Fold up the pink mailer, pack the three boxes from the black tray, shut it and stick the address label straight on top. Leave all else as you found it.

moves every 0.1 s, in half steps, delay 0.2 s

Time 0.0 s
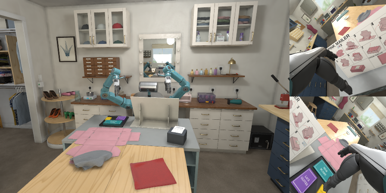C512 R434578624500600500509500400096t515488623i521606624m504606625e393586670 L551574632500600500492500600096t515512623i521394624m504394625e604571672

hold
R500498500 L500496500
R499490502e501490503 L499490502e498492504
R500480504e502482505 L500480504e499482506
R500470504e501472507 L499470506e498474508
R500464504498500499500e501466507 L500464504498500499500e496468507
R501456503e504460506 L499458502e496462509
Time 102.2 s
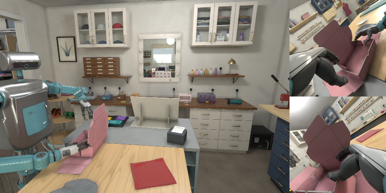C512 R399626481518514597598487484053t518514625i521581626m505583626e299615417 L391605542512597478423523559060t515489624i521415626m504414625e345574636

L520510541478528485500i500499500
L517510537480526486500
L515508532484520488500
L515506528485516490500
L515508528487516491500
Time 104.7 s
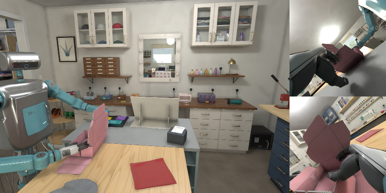C512 R399626481518514597598487484054t518514625i521581626m505583626e299615417 L407633569509562422493579561062t515492624i521414625m504415625e338603623

L509480460497516501500
L501462458m500499500
L496458454
L496462449
L496468445500500500500
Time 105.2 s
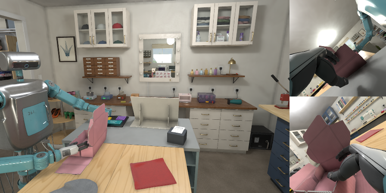C512 R399626481518514597598487484054t518514625i521581626m505583626e299615417 L407628560501561421499579561062t515492624i521414625m504415625e343602618

L495472442e499500502
L492480438
L495486437
L495492442
L496496449
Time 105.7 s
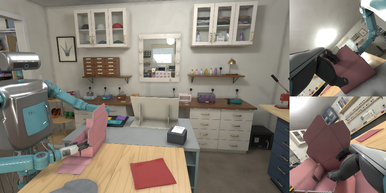C512 R399626481518514597598487484054t518514625i521581626m505583626e299615417 L406620545501561421499579561062t515492624i521415625m504414625e342603619

L495502451507500499500
L496506454513500500500t500502500i500497500m500498500
L496510462521500499500i500496500
L498512472527500500500i500495500
L500512478529498501500e520470510
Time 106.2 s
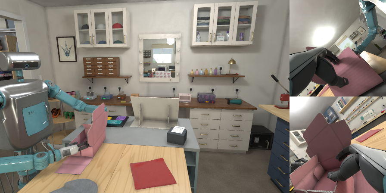C512 R399626481518514597598487484054t518514625i521581626m505583626e299615417 L405620532501566425499575566064t515493624i521415625m504413625e344604614

L499514479530498502500t500501500i500496500m500499500
L498514481533500501500i500498500
L499514484536502500500t500501500i500501500m500498501
L500514487536500500500m501498501
L500516487536500500500t500499500i500503500m501501501
